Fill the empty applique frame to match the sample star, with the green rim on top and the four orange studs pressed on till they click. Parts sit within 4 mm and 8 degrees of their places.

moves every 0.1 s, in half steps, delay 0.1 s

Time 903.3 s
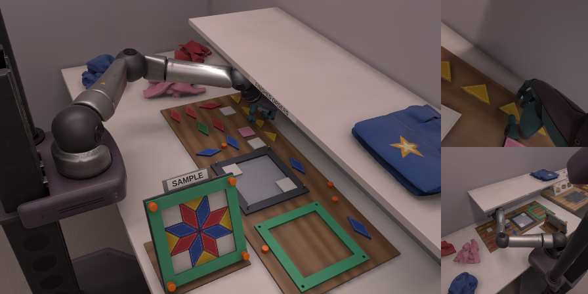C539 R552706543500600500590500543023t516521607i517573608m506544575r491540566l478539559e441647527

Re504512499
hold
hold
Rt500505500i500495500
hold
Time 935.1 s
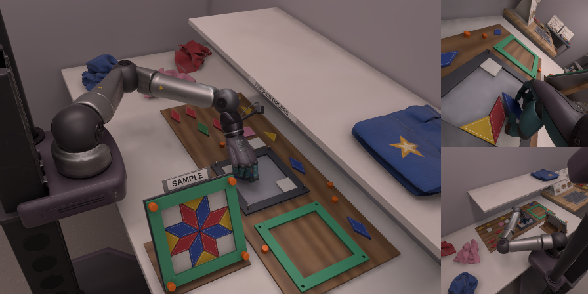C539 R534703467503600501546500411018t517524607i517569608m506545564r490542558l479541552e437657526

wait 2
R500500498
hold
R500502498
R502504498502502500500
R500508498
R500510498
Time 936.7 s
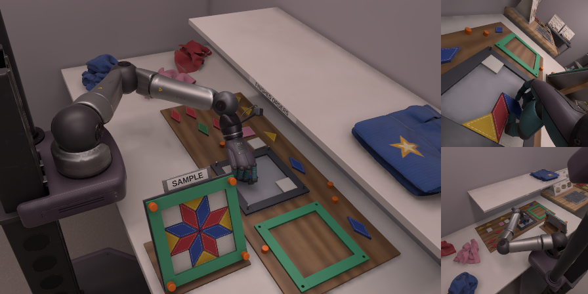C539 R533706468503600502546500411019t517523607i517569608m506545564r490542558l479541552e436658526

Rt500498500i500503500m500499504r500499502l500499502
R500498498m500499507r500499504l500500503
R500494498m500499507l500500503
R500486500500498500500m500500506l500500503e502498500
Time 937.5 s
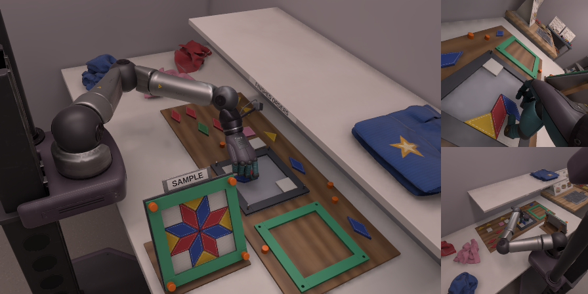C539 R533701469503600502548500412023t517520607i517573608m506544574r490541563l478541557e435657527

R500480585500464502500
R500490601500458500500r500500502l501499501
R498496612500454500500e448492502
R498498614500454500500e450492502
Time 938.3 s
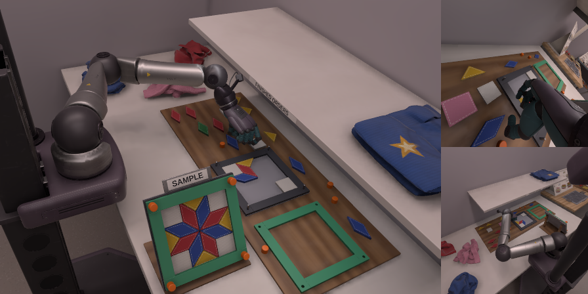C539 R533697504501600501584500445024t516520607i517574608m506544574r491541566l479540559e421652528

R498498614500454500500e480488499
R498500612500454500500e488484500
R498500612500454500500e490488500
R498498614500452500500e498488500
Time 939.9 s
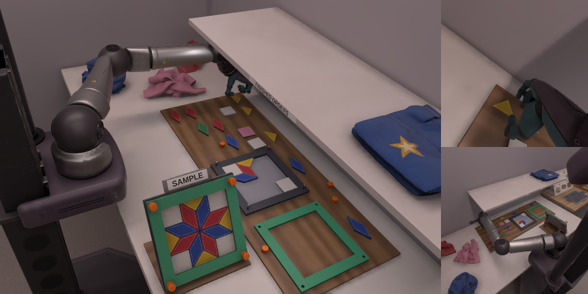C539 R533702579499600499589501546024t516520607i517574608m506544574r491541566l479540559e429646528

hold
R500502498
hold
hold
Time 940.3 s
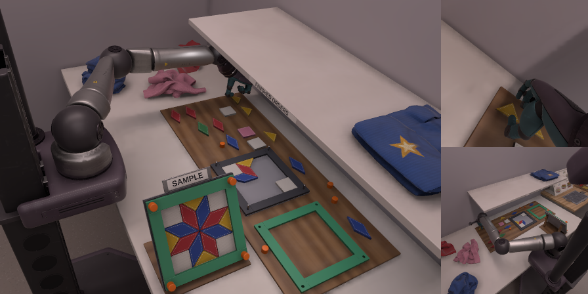C539 R533703580499600500588500547024t516520607i517574608m506544574r491541566l479540559e429646528

hold
hold
hold
R499496496
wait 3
R500500498
R500506498500498498500
R500516498
R500522498
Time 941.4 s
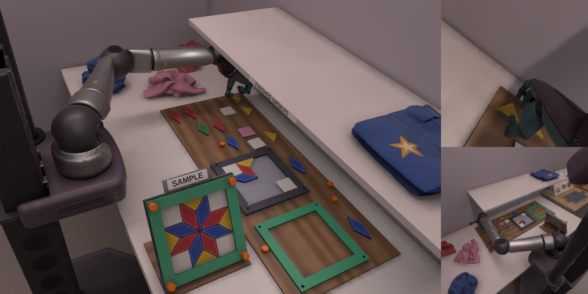C539 R533703580500600500588500547024t516520607i517574608m506544574r491541566l479540559e429646528

R500522498500500500500
R500516498
hold
hold
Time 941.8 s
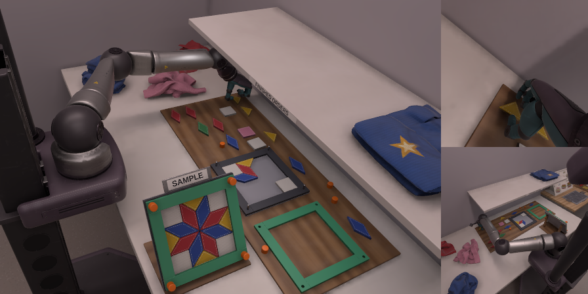C539 R533707580500600500588500548024t516520607i517574608m506544574r491541566l479540559e430648528

hold
Rt501506500i500495500
hold
Ri500495500
Ri500495500
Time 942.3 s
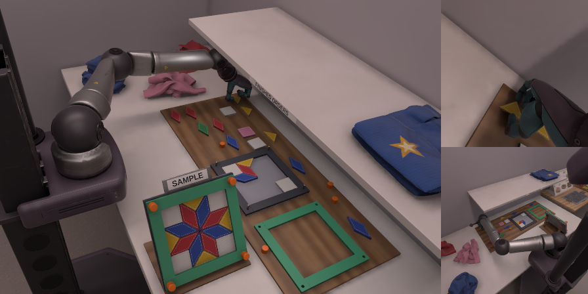C539 R533708580500600500588500548017t517525607i517569608m506544574r491541566l479540559e430648528

Rt499498499i500498499
Rt500501498i501496498m500500498r500500498l500500499
R500496498m500500497r500500497l500500497
R500490498t501505499i501496499m500500497
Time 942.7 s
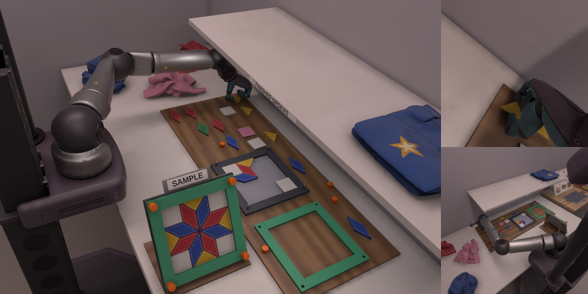C539 R533708580500600500588500548018t517523606i517568607m506544573r491541565l479540559e430648528

R499474494t500504499m500500497r499500497e498492500
R498456488m500500497r499500497l500500498e492484503
R497446468m500500497l500501498e484476501
R499448441m500500497r500500497l501501498e476470500
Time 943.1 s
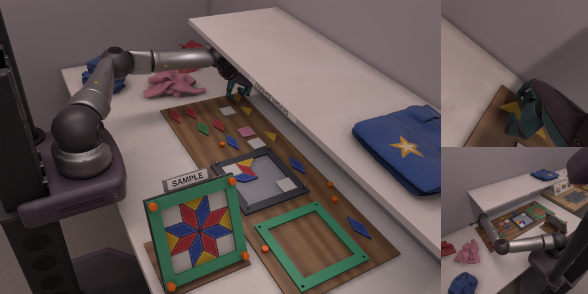C539 R533704580500600500588500548017t517524607i518568608m506544569r490540562l479540556e429647528

R498462411m500500497l501501498
R498478387
R497490371m500501498r500501498l500501498e473470498
R496496365e477474498
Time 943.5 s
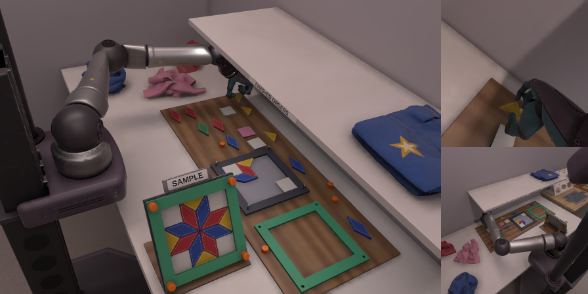C539 R532697565500600500588500548017t517524607i518568608m506544566r490540559l479541553e423639528

R497498361e489478498
R496500363500502500500e493474497
R495500361e502478498
R495500361e514482498
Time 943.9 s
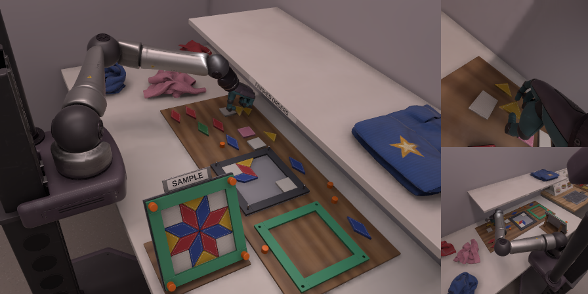C539 R532697541500600500588499547018t517524607i518568608m506545565r490541558l478542552e422635527

R497498361e526484498
R498498363e532488499
R498498363e542488497
R498498363e548494498
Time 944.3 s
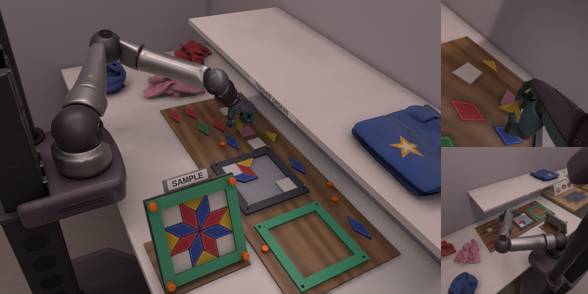C539 R532697518500600500588499547018t517524607i518568608m506545565r490541558l478542552e427632527

R496498363e562494494
R496498363e570494493
R495500361e579492489
R497500361e592498483
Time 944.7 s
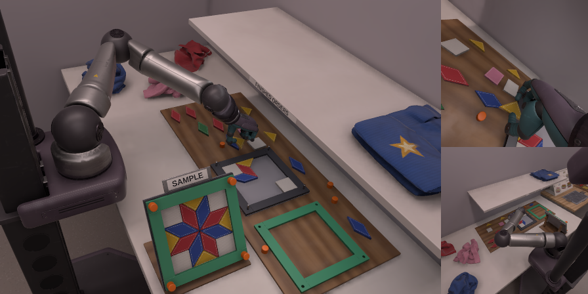C539 R531697495500600500588500547018t517524607i518568608m506545565r490541558l478542552e438631526

R498502363500502500500e598500478
R498508365e605504471
R496516379e600508467
R496526401e588516467
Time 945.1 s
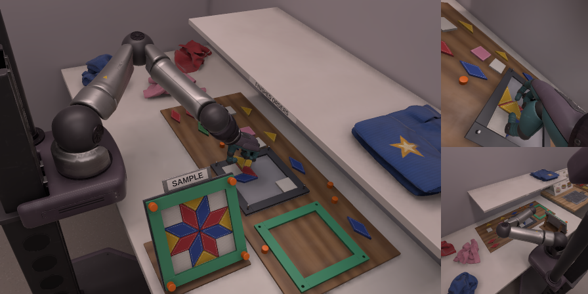C539 R531698472501600500589499546018t517524607i518568608m506545565r490541558l478542552e455632521

R497528432
R497524460
R499516482
hold
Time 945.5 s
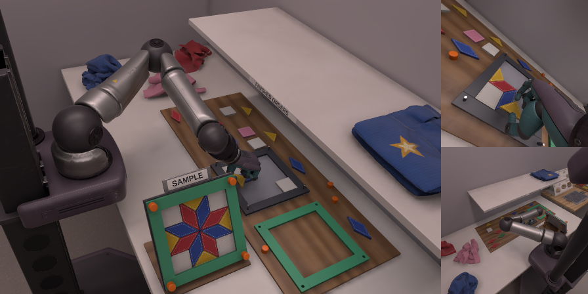C539 R530702461500600500589500546018t517524607i518568608m506545565r490541558l478542552e464634518

hold
hold
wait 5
R500500498500498502500
R499502496
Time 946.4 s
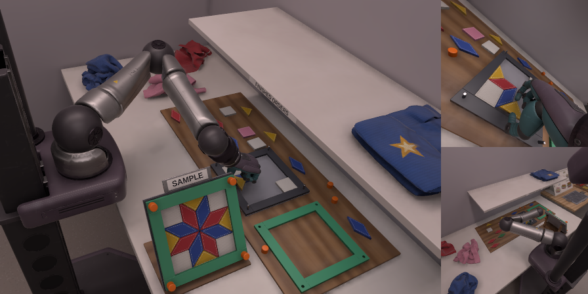C539 R531703460500600500589500546018t517524607i518568608m506545565r490541558l478542552e464634518

R499504496
R499504496500498500500
R500506498
R498510498
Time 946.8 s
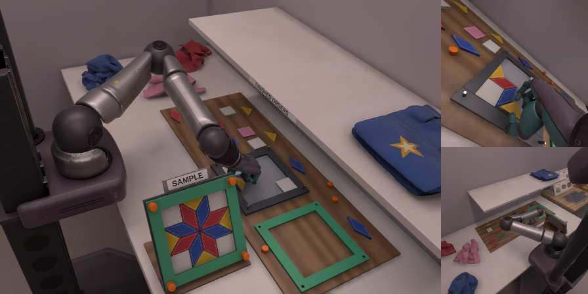C539 R531704460500600500588500547018t517524607i518568608m506545565r490541558l478542552e465635518

R496510501
R494508503
R494504503t501503499i500495498r500501500
R494502503t501502499i500496498
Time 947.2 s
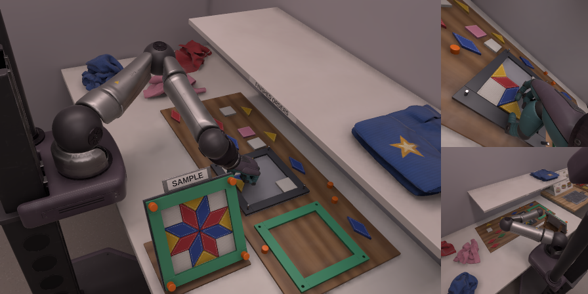C539 R530705461500600500588500548018t517524607i518568608m506545565r490541558l478542552e465635518

Rt500501500i500499500
Rt499499500i500501500r500499500
Rt499496500i500504500
hold
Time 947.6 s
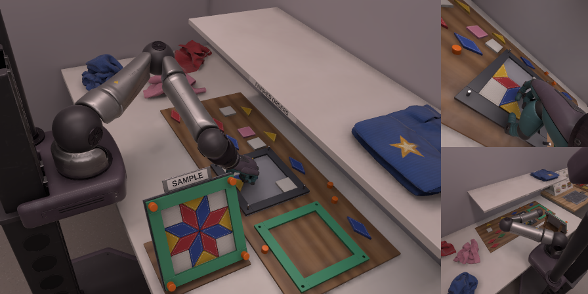C539 R530706461500600500588500548019t517523607i517570608m506545565r490541558l479542552e464635518

Rt500498500m500499504r500500502l500499501
Rm500500506r500500504l501497503
R500494498t500501500m500500506r500499503l501498504
R499486496t499499500i499501500m500500505r500500502l501498503
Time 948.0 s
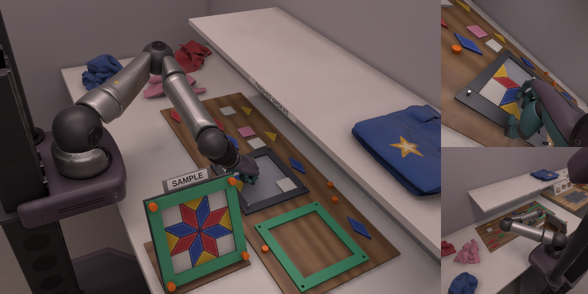C539 R530706461500600500588500548023t517521607i517572608m506544569r490541560l479540554e464635518

R507468495m500499504r500500502l500501504
R516456489500502500500r500500502l500500503e507480493
R545456476500506500500r500500502l500500503e529486481
R571466464500510500500r500500502e552496469
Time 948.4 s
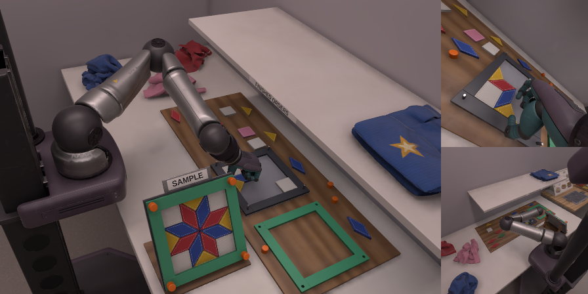C539 R531700460500600500588500547024t516520607i516573608m506543574r490541563l479539558e464633518

R599480451500514500500r500500502e572502456
R615492445500516500500r500500502e580506446
R624498441500516500500e583510440
R626498441500516500500e581514436
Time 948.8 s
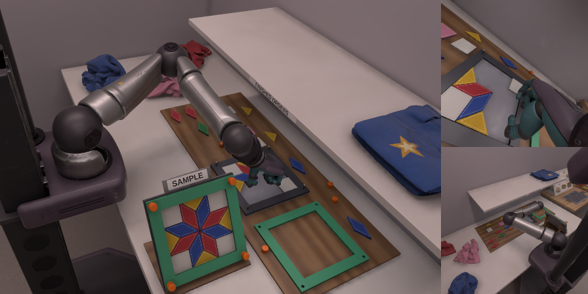C539 R548697453499600500592501540024t516520607i516573608m506543574r490540565l479539559e475632511

R626498441500516498500e580520430
R626500441500518498500e575522427
R626500441502518498500e571522424
R626500441500518498500e569520416
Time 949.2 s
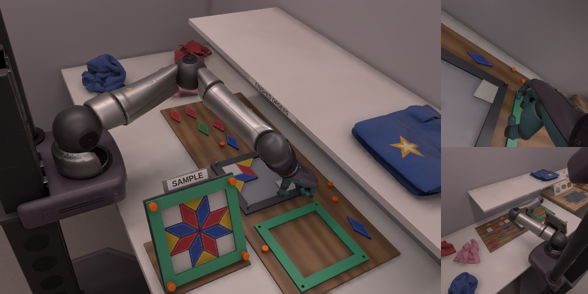C539 R570697443499600500595501531024t516520607i516573608m506543574r490540566l479539559e488635500

R626500441500518498500e563518413
R626500441500518498500e563522403
R624504441500518498500e560526395
R619510444500516498500e551528392
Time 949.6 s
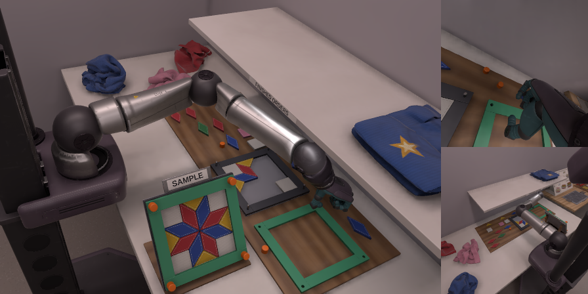C539 R595697431498600500598502519024t516520607i516573608m506543574r490540566l479539559e503639480

R602520453499514496500e541534402
R579528465499512496500
R549526478
R527518490
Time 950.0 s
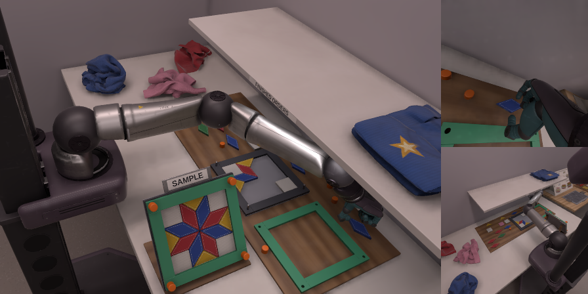C539 R609701425499600500599501513024t516520607i516573608m506543574r490540566l479539559e508643467

R510510496
hold
hold
hold
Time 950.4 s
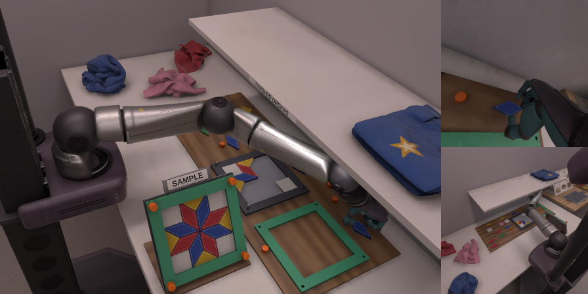C539 R611703424500600500599500512024t516520607i516573608m506543574r490540566l479539559e509645463

hold
hold
R496498501
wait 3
R498498502502498500500
R498502502502494500500
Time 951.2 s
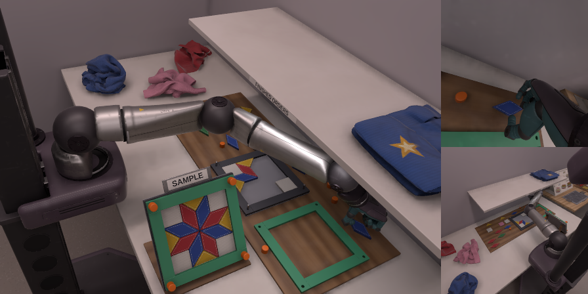C539 R611703424500600500599500512024t516520607i516573608m506543574r490540566l479539559e509645463

R498512502500492500500
R498522500500492500500
R498524502
R500518500
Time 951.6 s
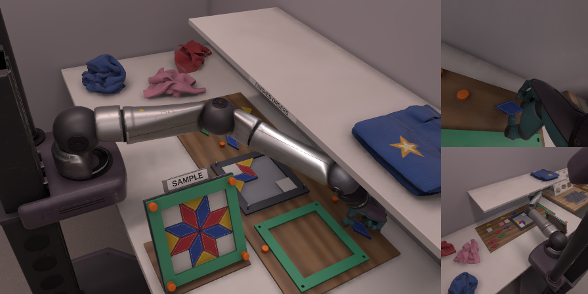C539 R611706424500600500599500516024t516520607i516573608m506543574r490540566l479539559e509646462

R498510500
R498504500
hold
Rt501506500i501495500
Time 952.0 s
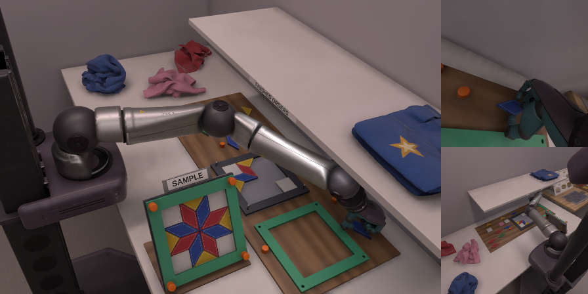C539 R611708424500600500599500517024t516520607i516573608m506543574r490540566l479539559e509647461

hold
Ri501495500
Ri500495500
Rt500499499i500498499
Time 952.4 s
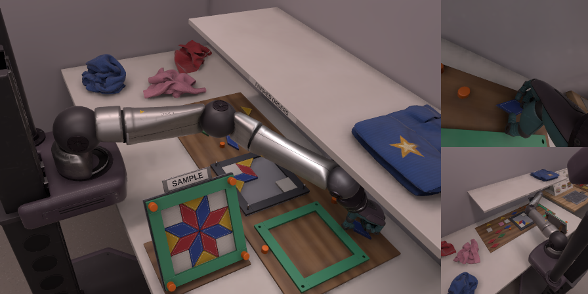C539 R611708424500600500599500517017t517524607i517569608m506543574r490540566l479539559e509647462

Rt500501498i501496498m500500497r500500498l500500498
R498498498t500502498r500500497
R498492498t500505499i500496499m500500497l501500497
R498482500i500495499m500500497r500500497
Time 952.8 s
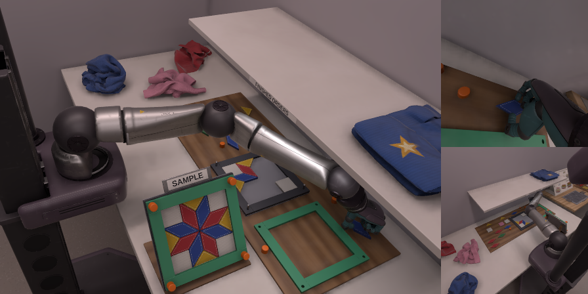C539 R611707424500600500599500517017t517524607i517568608m506543571r490540563l479539557e509647461

R496462503500502500500m500500497r500500497l501501497
R493448505500506500500i501495498m500500497e495480517
R484444513500514500500t500504498m500500497r500500497l500500498e486482541
R473456519500526500500m500500497l500500498
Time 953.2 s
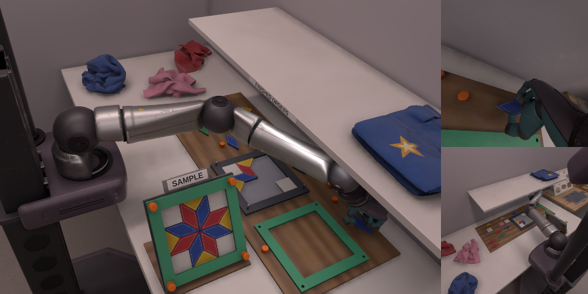C539 R611702425500600500599500515017t517524607i517568608m506544568r491540560l479540555e509644463

R464472528500536500500
R457486533500542500500m500501498r499501499l500501499
R453494536500546500500
R453496536500548500500e459516584
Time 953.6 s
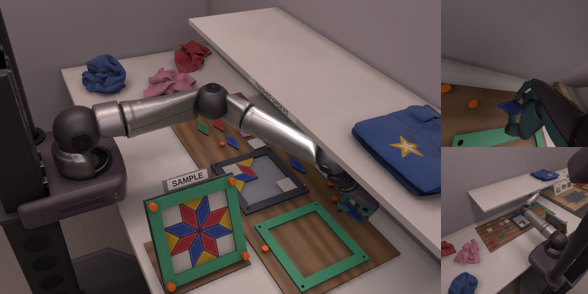C539 R604697430500600501600500490018t517524607i517568608m506544564r490541558l479540553e503643479

R453498536500548500500r500501499l500501499e456520580
R453498536500548500500e455526572
R453498536500548500500e454528566
R453498536500548500500
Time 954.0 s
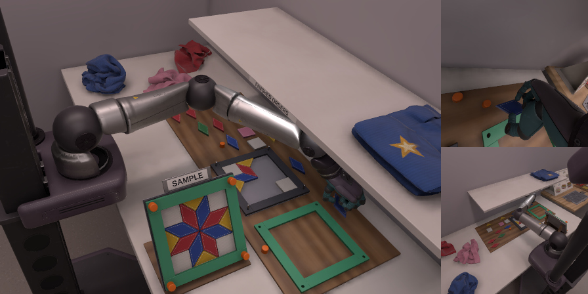C539 R597697436500600501594500466018t517524607i517568608m506545564r490542557l478541552e497645489

R453498536500548500500
R453500536500548500500
R453500536500548500500
R455500536500548500500e465530534
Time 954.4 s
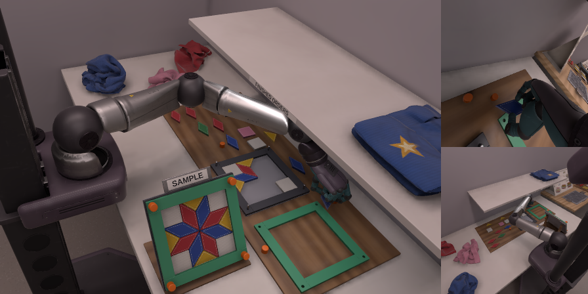C539 R588697443501600501578500438018t517524607i517568608m506545564r490542557l478541552e487650501

R455498534502548500500e464532530
R455498534502548500500e468530526
R453500536502548500500e469528523
R453500536500548500500
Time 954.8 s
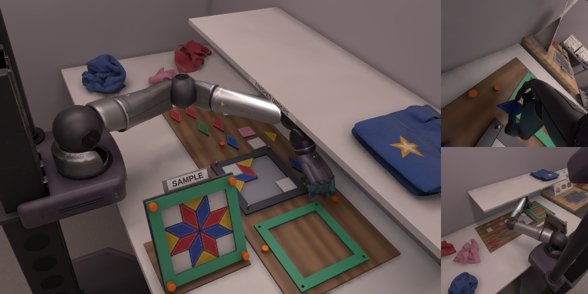C539 R582697448502600501561500420018t517524607i517568608m506545564r490542557l478541552e483654505

R453500536500548500500
R455498536500548500500
R455498534500548500500
R455498534500548500500e487510508
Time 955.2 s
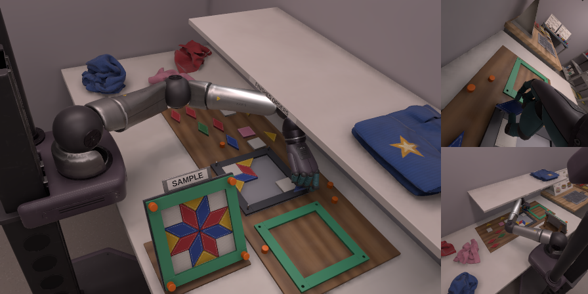C539 R573697456503600501532500405018t517524607i517568608m506545564r490542557l478541552e477658510

R455498534500548500500e489512506
R455500536500548500500
R453500536502548500500
R453500534502548500500
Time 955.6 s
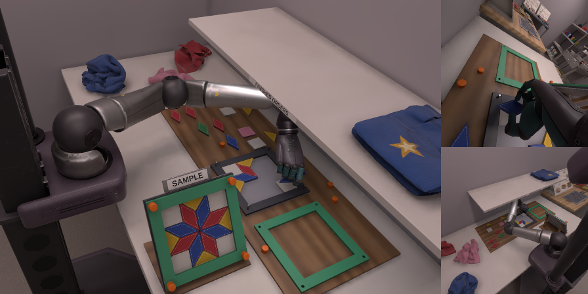C539 R565697462503600500504499400018t517524607i517568608m506545564r490542557l478541552e475659511

R455504534502546500500
R457510531500544502500e500504500
R464522528500538502500
R471530521500530502500
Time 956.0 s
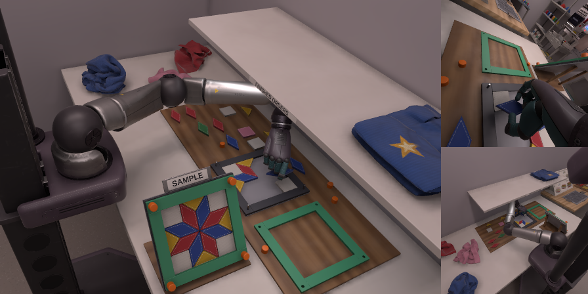C539 R558699468503600499478500402018t517524607i517568608m506545564r490542557l478541552e473660512

R482528513500520500500
R491520506
hold
R498504498
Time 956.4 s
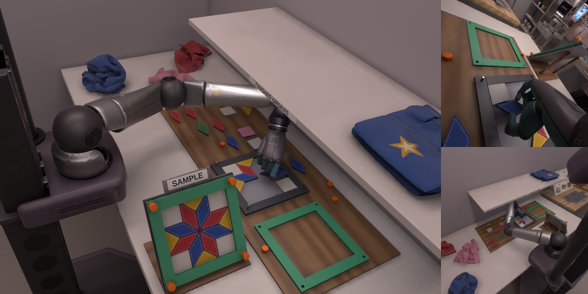C539 R556703470503600498469499405018t517524607i517568608m506545564r490542557l478541552e473661512

hold
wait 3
R499498496
R501498494
hold
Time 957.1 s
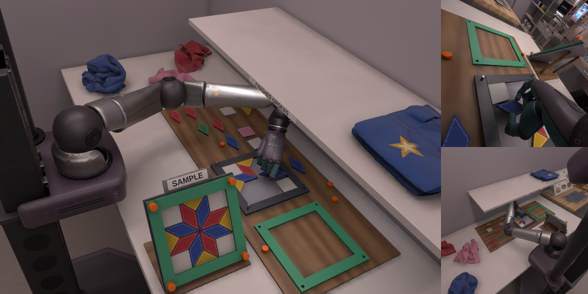C539 R556703470503600499469500405018t517524607i517568608m506545564r490542557l478541552e473661512

hold
R500500498
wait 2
R500500498500502500500
R500500500500504502500
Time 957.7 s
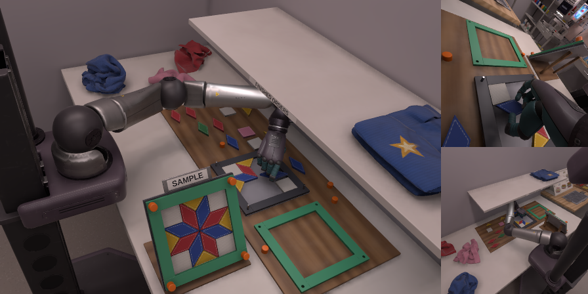C539 R556703470503600499469500405018t517524607i517568608m506545564r490542557l478541552e473661512

R500500500501506504500
R500500500501506504500
R500504498
R500506498
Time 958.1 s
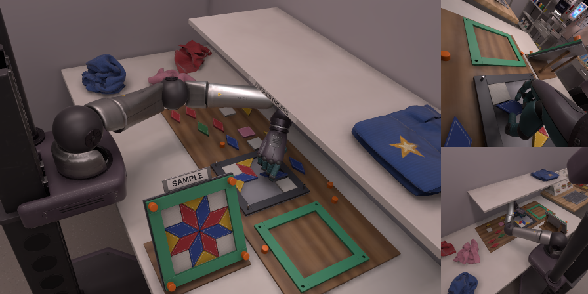C539 R556703470501600499466499406018t517524607i517568608m506545564r490542557l478541552e475660511

R500508498
R500508498
R501508496500498500500
R503508493500496500500
